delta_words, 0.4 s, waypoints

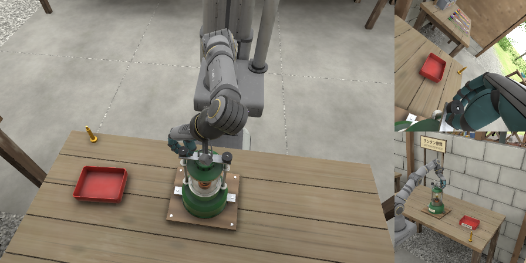R -49 578 369, -1 100 0, -89 0 46, 19, tips 13 23 104, 18 54 105, 3 55 105. Base. Camera 868, -2 80 60, 100 2 0

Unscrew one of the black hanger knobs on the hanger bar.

R right 1 ccw 39 close 15t501522493i499486495m501494498 B500500500
